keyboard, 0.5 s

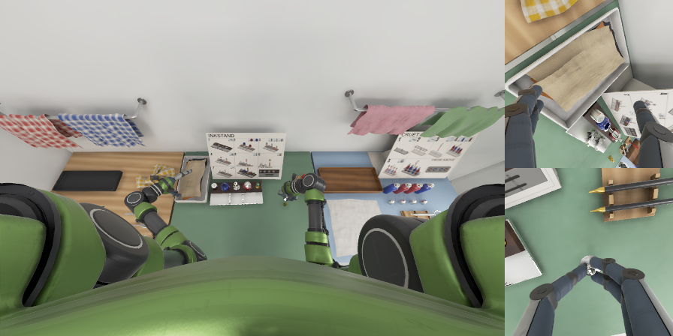R 185 873 277, 0 100 0, 98 0 -21, 3, tips 0 -11 146, 12 10 147, -12 10 147. L -368 832 340, 32 83 46, 53 -56 64, 126, tips 0 75 145, 12 -74 147, -12 -74 147. Base. Head 0 63. Camera 959, 0 89 46, 100 0 0

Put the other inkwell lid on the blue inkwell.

R> a94 r11 w11 q9 x3
